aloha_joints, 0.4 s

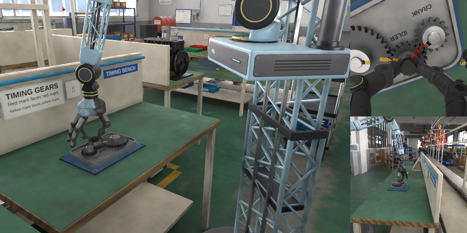R joints 27 63 4 103 -13 14 -33, 623 -252 906, 1 0 -100, 94 34 1, 22, tips 0 -24 175, 30 95 176, 0 21 177, -30 95 176. Torso joints 795. Camera 496 895 1416, -18 -92 -35, -98 19 2
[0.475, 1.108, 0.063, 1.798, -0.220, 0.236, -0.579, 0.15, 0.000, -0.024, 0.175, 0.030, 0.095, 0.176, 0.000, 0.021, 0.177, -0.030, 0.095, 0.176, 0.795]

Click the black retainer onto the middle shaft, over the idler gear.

[0.475, 1.104, 0.063, 1.801, -0.221, 0.239, -0.579, 0.05, 0.000, -0.005, 0.168, 0.030, 0.095, 0.176, 0.000, -0.008, 0.164, -0.030, 0.095, 0.176, 0.794]
